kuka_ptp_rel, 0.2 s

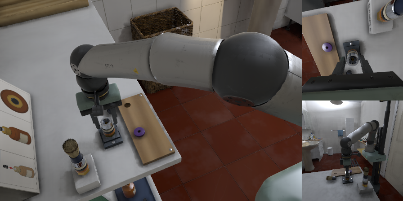R joints -70 54 -39 70 -146 -66 -146, 462 487 76, 0 0 -100, 7 100 0, 41. Torso joints 506. Camera -20 505 636, 65 -22 -73, -39 -92 -6

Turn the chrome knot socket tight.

PTP_REL {A1 0.79, A2 -0.55, A3 1.69, A4 0.09, A5 -1.46, A6 0.53, A7 -7.69}
GRIP(1.3)
